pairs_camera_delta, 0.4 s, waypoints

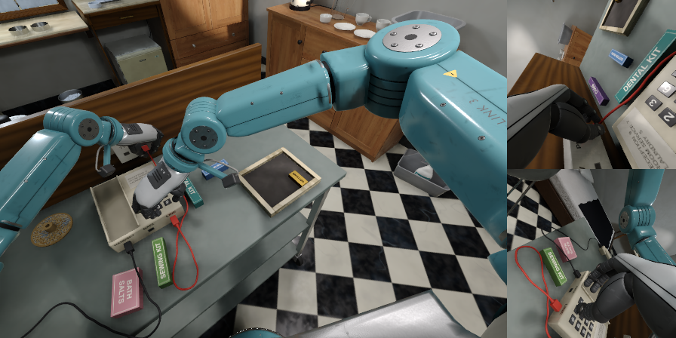R -187 73 482, -18 42 89, -81 45 -38, 29, tips 15 25 124, 24 69 125, 7 69 125. L -302 -51 643, -27 37 89, -74 52 -44, 11, tips 20 -39 125, 22 -56 124, 4 -74 125. Base. Camera 554, 0 -64 -76

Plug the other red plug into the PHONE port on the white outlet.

R: position x=+0 y=+0 z=+1 grip=+1 thumb thumb_x=+0 thumb_y=-1 thumb_z=+0 index index_x=+0 index_y=+0 index_z=+0 middle middle_x=+0 middle_y=+0 middle_z=+0 | L: position x=-9 y=-5 z=+3 rotation rx=+0.8 ry=-5.2 rz=-5.4 grip=-11 thumb thumb_x=-6 thumb_y=-7 thumb_z=-2 index index_x=-1 index_y=+7 index_z=-2 middle middle_x=+0 middle_y=+0 middle_z=+0 | base forward=+0 left=+0 turn_left=+0.0
